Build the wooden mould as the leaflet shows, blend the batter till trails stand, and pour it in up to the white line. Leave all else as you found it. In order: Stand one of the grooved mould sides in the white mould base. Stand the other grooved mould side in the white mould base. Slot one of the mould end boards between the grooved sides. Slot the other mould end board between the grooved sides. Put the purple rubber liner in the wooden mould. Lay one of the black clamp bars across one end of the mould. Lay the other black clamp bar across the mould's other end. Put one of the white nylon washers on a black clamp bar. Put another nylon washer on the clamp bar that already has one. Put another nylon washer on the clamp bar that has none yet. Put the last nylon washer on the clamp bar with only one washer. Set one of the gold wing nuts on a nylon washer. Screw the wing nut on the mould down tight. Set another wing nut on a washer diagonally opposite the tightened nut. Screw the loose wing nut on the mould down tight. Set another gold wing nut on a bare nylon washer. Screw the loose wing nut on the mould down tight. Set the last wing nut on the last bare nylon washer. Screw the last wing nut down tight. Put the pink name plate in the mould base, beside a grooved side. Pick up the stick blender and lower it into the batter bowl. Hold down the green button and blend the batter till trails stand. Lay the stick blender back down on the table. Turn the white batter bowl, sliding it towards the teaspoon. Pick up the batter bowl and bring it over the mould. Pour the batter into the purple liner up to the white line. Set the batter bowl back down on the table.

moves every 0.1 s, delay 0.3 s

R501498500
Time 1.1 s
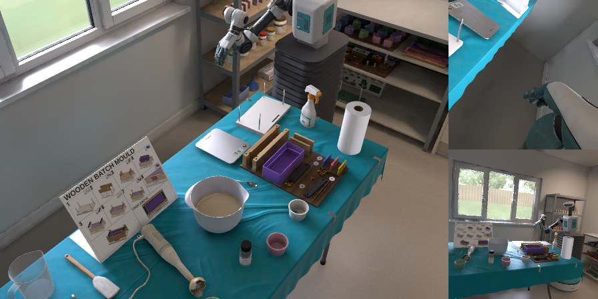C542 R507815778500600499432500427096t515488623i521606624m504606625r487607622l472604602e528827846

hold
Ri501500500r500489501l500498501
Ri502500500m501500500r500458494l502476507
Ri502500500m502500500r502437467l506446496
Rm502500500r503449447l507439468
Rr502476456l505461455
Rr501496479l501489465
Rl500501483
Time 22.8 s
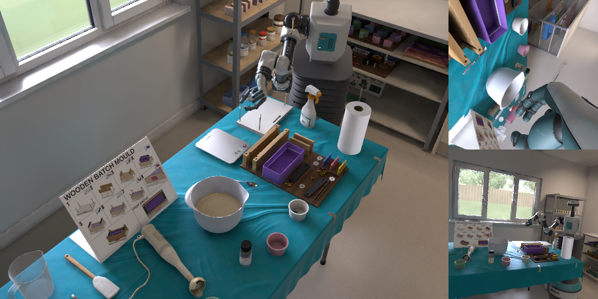C542 R523785635419545462553526419022t515528624i523565626m506565625r490540566l479539560e572811718

R521528500510497481500
R521527500510497481500
R520527500510497481500
R520529500511497481500
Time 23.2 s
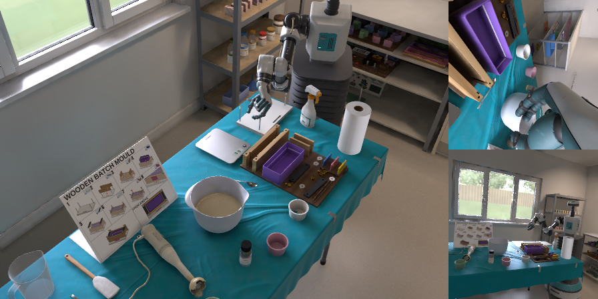C542 R531798635436569466563521425022t515528624i523565626m506565625r490540566l479539560e571811718

R520528500511496481500
R520529500511496482500
R520529500511497482500
R520530499511497482500
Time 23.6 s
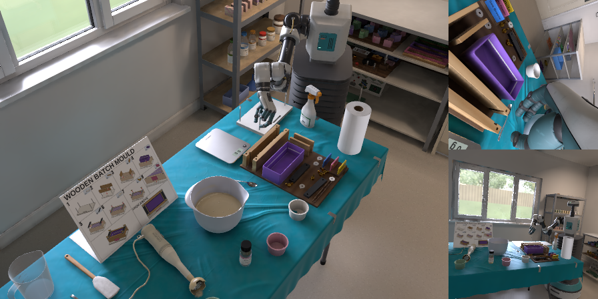C542 R539810635457587475570514430022t515528624i523565626m506565625r490540566l479539560e568810718

R520529499511497482500
R518527499510497484500
R515524500509498487500
R510518501506498492500
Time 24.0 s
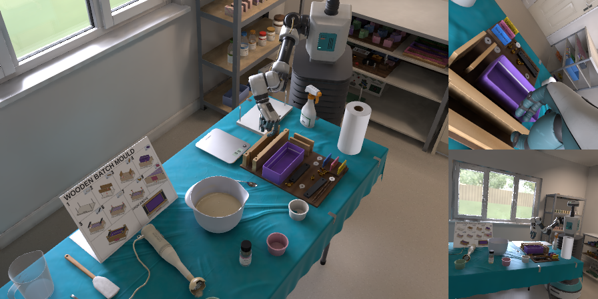C542 R548823635481597487576506435022t515528624i523565626m506565625r490540566l479539560e566809718

R506510501503499496500
R503503501
hold
hold
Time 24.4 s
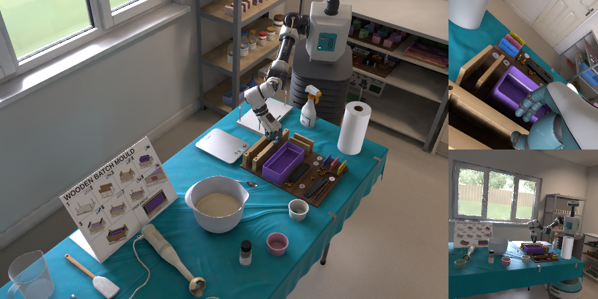C542 R554833635499600499578500438022t515528624i523565626m506565625r490540566l479539560e565806717

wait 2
R501500500
R501503500
R501508500
R501512501
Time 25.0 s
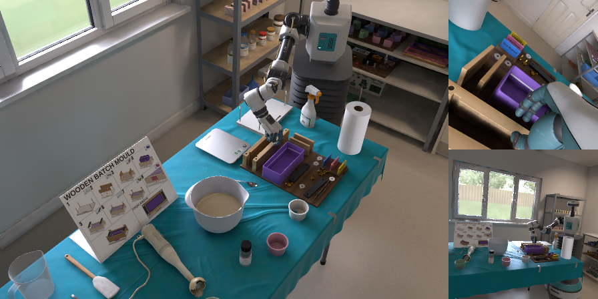C542 R555834635500600500579500438022t515528624i523565626m506565625r490540566l479539560e565806717

R501513501
R501511501
R501508501
R501505502t500505500i500494500m500495500
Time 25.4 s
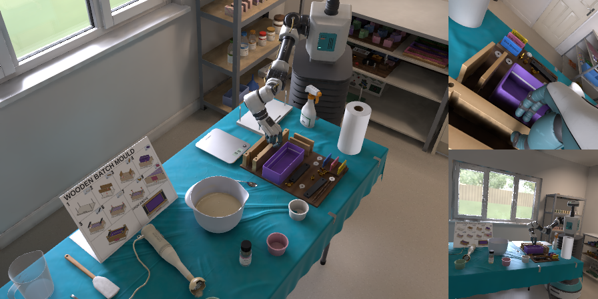C542 R554838635500600500579500438022t515528624i523565626m506565625r490540566l479539560e565806717

hold
R500499502t500501500i500494500m500495500
Rt500505499i500497499m500498499
Rt501514495i499493497m500495497r500500498l500500498
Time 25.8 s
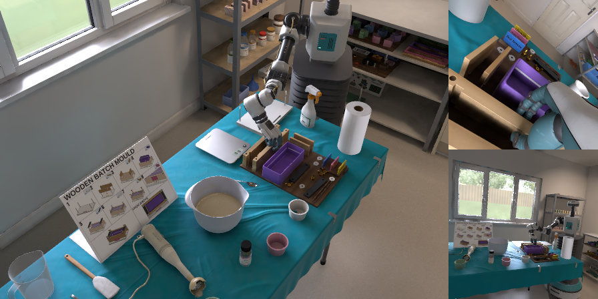C542 R554842635500600500579500438021t515528624i523564626m506564625r490540566l479539560e565808718

Rt502524492i498490496m500491496r500500497l501500497
Rt503525490i498488495m500490495
Rt503524491m499489495r500500497l501501497
Rr500500497
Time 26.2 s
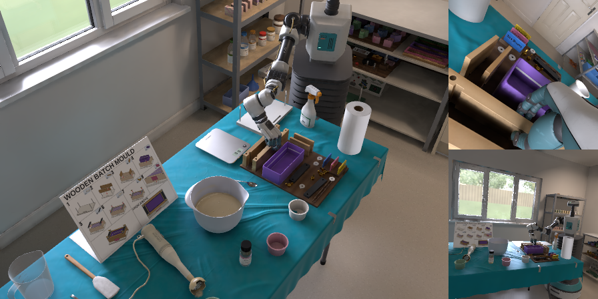C542 R554842635500600500579500438016t515530624i524561626m506561625r490540566l479539560e565808718

Rl500500498
Rr500500497l500500498
hold
R501497501r500501497l500501498
